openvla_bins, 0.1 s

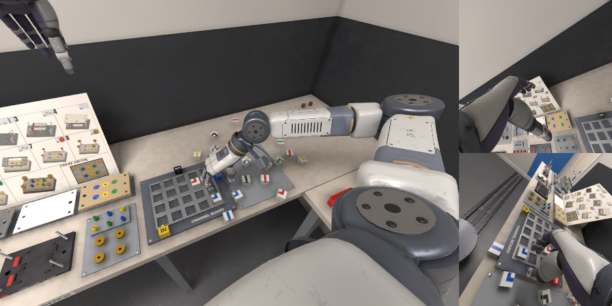R -29 97 596, 0 70 71, -97 18 -17, 37, tips 15 21 125, 24 73 125, 7 73 126, -10 40 64, -22 40 57. L -325 -187 371, 0 70 71, 61 57 -56, 96, tips 15 12 123, 21 -106 124, 4 -106 125, -13 -107 122, -28 -104 102. Base. Camera 1429, 0 -70 -71

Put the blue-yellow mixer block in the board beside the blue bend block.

136 119 136 128 141 142 98 128 128 128 128 128 128 128 128 128 128 128 128 128 128 128 128 128 128 128 128 128 255 128 128 128 128 128 128 128 128 128 128 128 128 128 128 128 128 128 128
